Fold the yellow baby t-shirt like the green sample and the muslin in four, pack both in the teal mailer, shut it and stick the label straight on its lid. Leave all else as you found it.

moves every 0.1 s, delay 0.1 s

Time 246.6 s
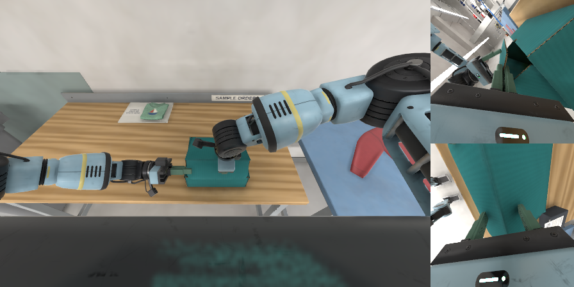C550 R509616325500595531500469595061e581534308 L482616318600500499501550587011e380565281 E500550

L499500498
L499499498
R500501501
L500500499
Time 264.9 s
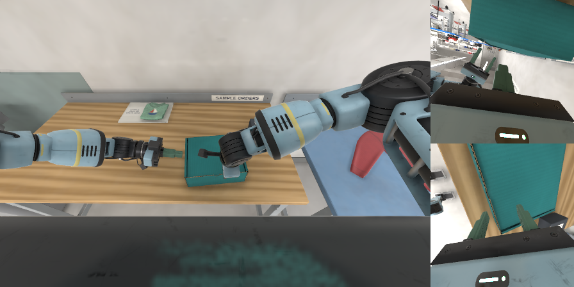C550 R512624326496594534490465593060e583537308 L470619337596526503497500600000e383554287 E500550

R526497509507502500497
R535496514509503500500e529495491
R541496517511503501497e534496488
R543496519513503501500e536499485
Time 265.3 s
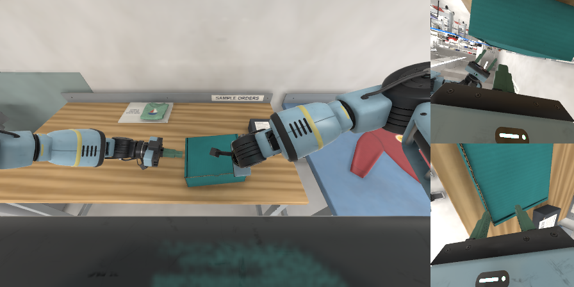C550 R525622331498589546494454589051e596535304 L470619337596526503497500600000e383554287 E500550

R542496520513503501496e536505483
R538496521514503500500e536514481
R536499520514503500496e533520481
R532498521515503500500e529519482
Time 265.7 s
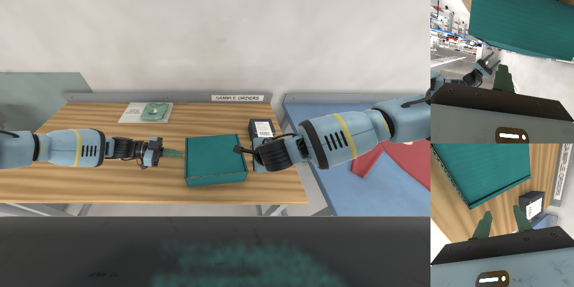C550 R543621340499578563498437578043e611540296 L470619337596526503497500600000e383554287 E500550

R529500521515502501497e525524482
R526505522516501500500e520525484
R524511522517501500496
R520516523518500500500
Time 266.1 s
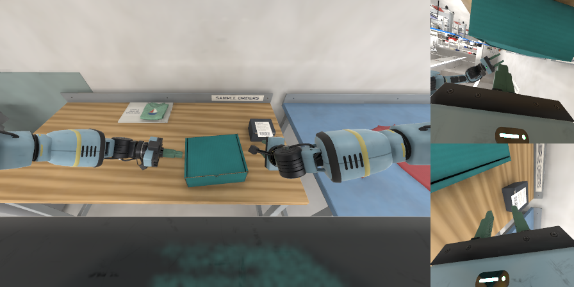C550 R555621349501561579500421561036e620550289 L470619337596526503497500600000e383553287 E500550

R517519523517500500497
R514519524516499500500e499532494
R511516526516499500500e496532495
R509514525513500500500e491525499
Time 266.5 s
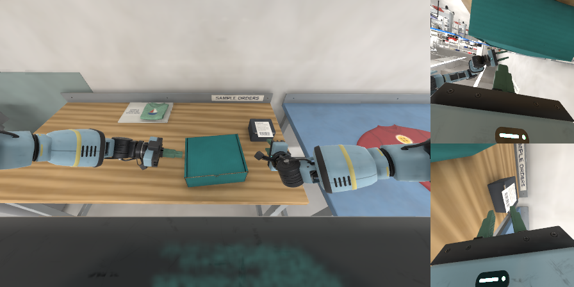C550 R563629360500540592500408540033e620563286 L470619337596526503497500600000e383553287 E500550

R504510523510500500497e488517503
R501506517507500500500e490511504
R501505510504500500500e493507503
R500502505e497503502
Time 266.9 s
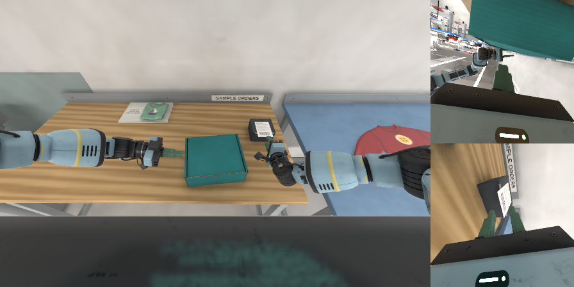C550 R565633369501527596500404527030e616568288 L470619337596526503497500600000e383554287 E500550

R500500502501500500500
L500501500
hold
hold
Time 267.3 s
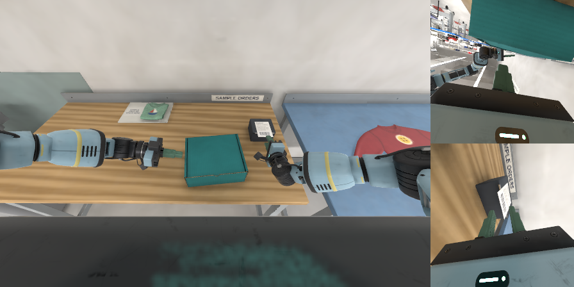C550 R565633370500525597500403525030e615569288 L470619337596526503497500600000e383554287 E500550

hold
R500500500
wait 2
R501501503500500500497
R502503507500500500494
R502504511
R501504514500500500497
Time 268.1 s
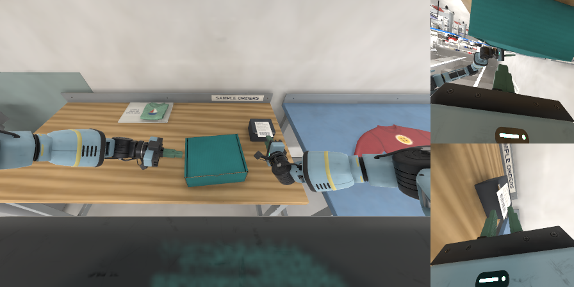C550 R565634372501526597500403526024e614569289 L470619337596526503497500600000e383554287 E500550

R501503516
R501502515
R500500512
R500499509
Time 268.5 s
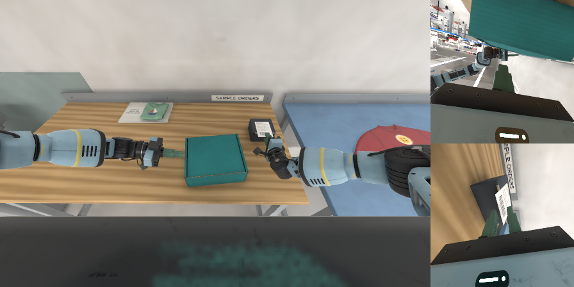C550 R566635377501525597500403525021e612570290 L470619337596526503497500600000e383554287 E500550

R500499505
R500500502
hold
hold
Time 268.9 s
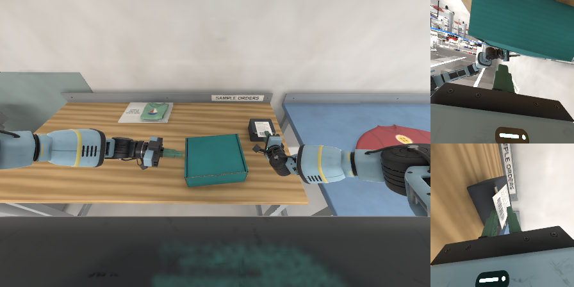C550 R565635380501525597500403525021e611570291 L470619337596526503497500600000e383554287 E500550

R500500500500500500496
hold
R500500500500500500496
hold
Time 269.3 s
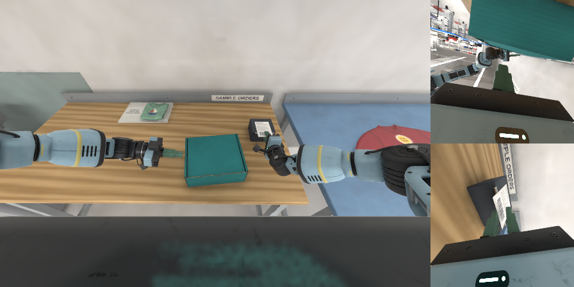C550 R565635380501525597500403525013e611570291 L470619337596526503497500600000e383554287 E500550

R500500500500500500497
hold
R500500500500500500497
hold
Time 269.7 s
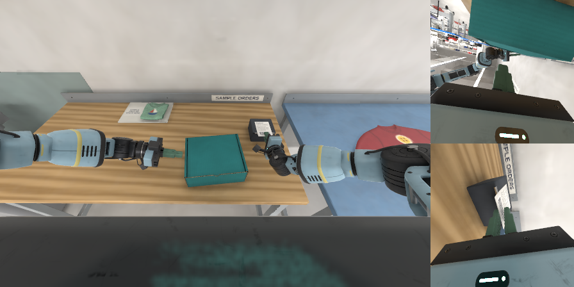C550 R565635380501525597500403525004e611570291 L470619337596526503497500600000e383554287 E500550

R500500500500500500497
hold
hold
R500502499498500500500
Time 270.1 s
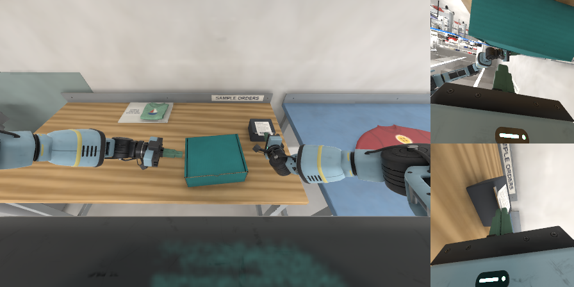C550 R565634380501525597500403525000e611570291 L470619337596526503497500600000e383554287 E500550

R500501500497500500500
R500500500493500500500e501488504
R500498501489500499500
R501496501488500499500
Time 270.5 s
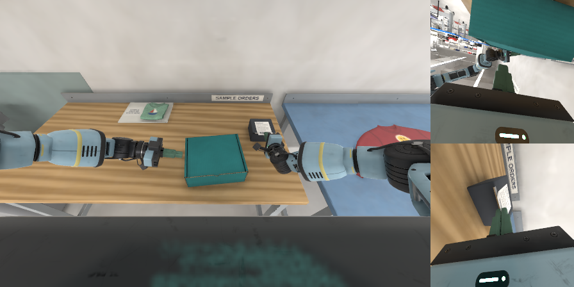C550 R565634380501534594500406534000e612566292 L470619337596526503497500600000e383554287 E500550

R501494502489500500500
R500492503491500500500
R499491503492500500500
R500491502494500500500
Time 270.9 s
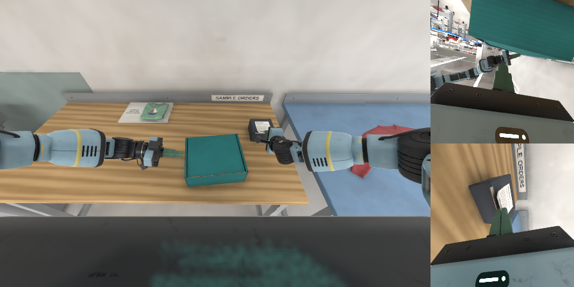C550 R565631381501547588500412547000e613559293 L470619337596526503497500600000e383554287 E500550

R500491502497500500500
R500492502
R500493502
R500496501
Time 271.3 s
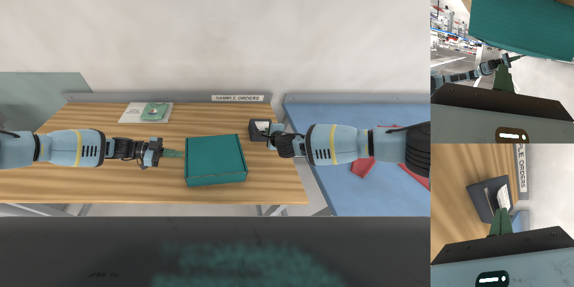C550 R565627382501550587500413550000e613555294 L470619337596526503497500600000e383554287 E500550

hold
hold
R501496501
R501492502
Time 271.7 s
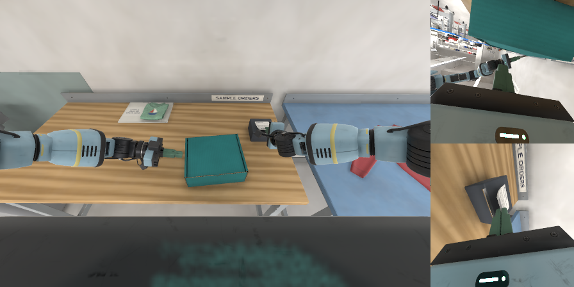C550 R565626382501550587500413550000e613555293 L470619337596526503497500600000e383554287 E500550

R500487502
R500484501e502486500
R500481498
R500480496
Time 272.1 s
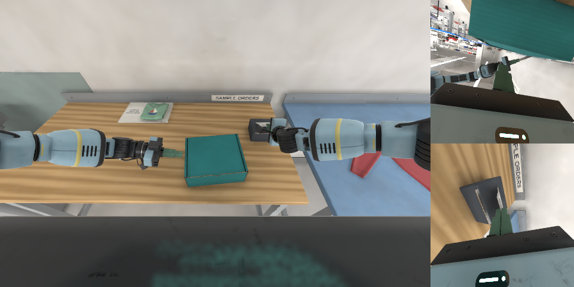C550 R565619382501549587500413549000e615550293 L470619337596526503497500600000e383554287 E500550

R500483493
R499484492
R500487493
R500492495
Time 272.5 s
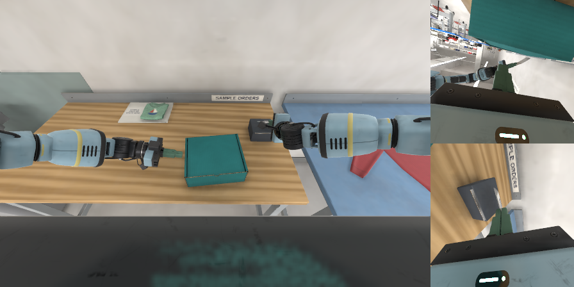C550 R565613379501550587500413550000e618546291 L470619337596526503497500600000e383554287 E500550

R500496497
hold
hold
hold
R498500500
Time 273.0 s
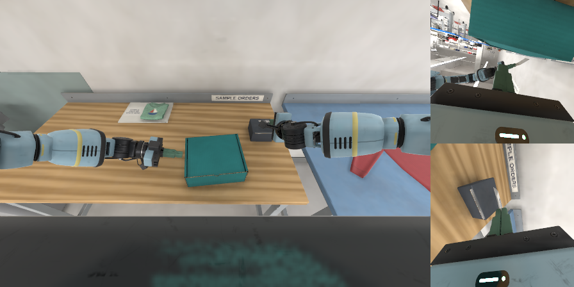C550 R565612378501550587500413550000e618545291 L470619337596526503497500600000e383554287 E500550

R496499499
R493498497
R489497496500499500500
R485496495
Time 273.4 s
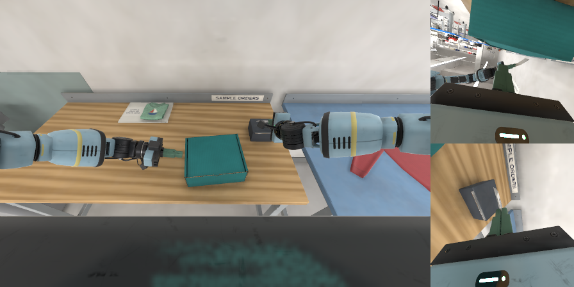C550 R562611377500550587500413550000e617545291 L470619337596526503497500600000e383554287 E500550

R482494494500499500500e492495506
R478494492e491495508
R476495489500499500500e490497508
R474497487500498500500
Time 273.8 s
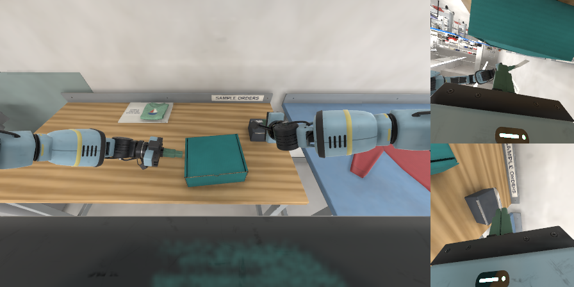C550 R553609373499550587499413550000e614544294 L470619337596526503497500600000e383554287 E500550

R474495486
R475499483500499500500
R476499481500498500500
R476499480e489500507
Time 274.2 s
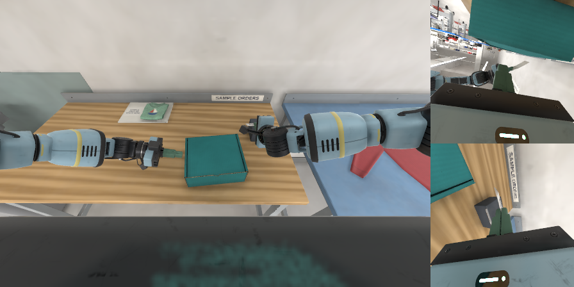C550 R542607366497550587498413550000e609545297 L470619337596526503497500600000e383554287 E500550

R477499480500499500500e487500508
R476499481500499500500e486501508
R476500482500499500500e485503508
R475500482500498500500e483504509
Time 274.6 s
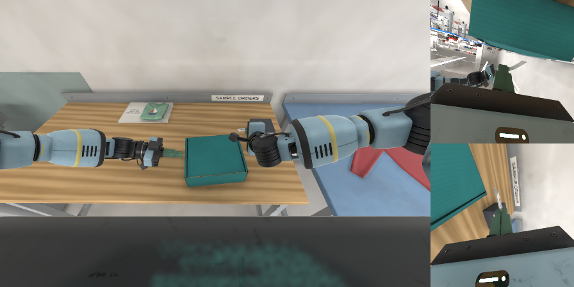C550 R532607358495549587497413549000e603545301 L470619337596526503497500600000e383554287 E500550

R474502482e482505509
R474502484500499500500e480506509
R473501485500498500500e478505508
R473504485e477507508
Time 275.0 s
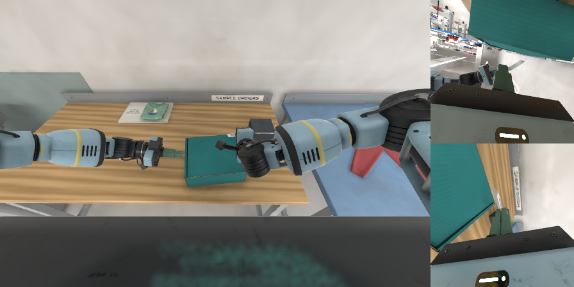C550 R522608351493550587496413549000e597547304 L470619337596526503497500600000e383554287 E500550

R473503487500499500500e476507508
R473504489500499500500e476508507
R474506491500499500500e476509506
R477506493500499500500e478508504
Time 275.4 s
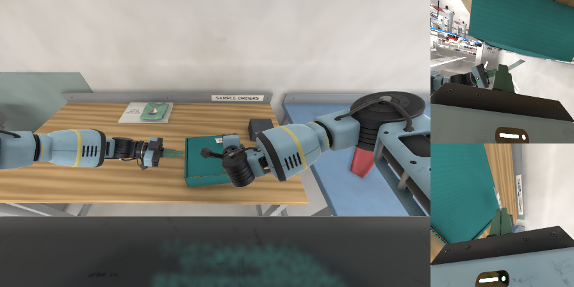C550 R509610345492550586495413550000e584551308 L470619337596526503497500600000e383554287 E500550

R481507494e481508503
R484505496e485506502
R488505497e488505502
R492503498
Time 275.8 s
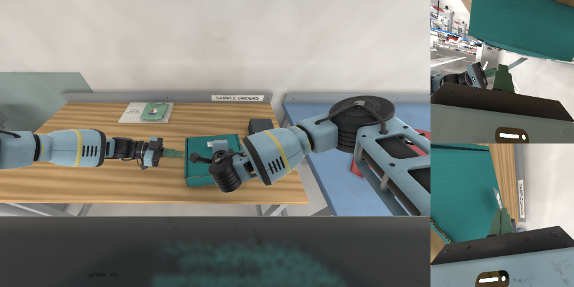C550 R502612343491550586494413550000e576554309 L470619337596526503497500600000e383554287 E500550

R495503499
R497500500500499501500
hold
R501500500500500500500
